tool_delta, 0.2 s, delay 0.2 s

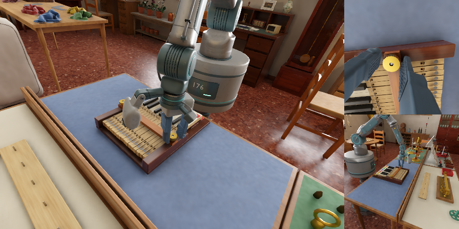R 25 395 398, 0 100 0, -90 -1 -43, 36. Base. Camera 1196, 6 60 80, 100 -10 0

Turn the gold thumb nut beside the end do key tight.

R515493500500500390500 B500500500
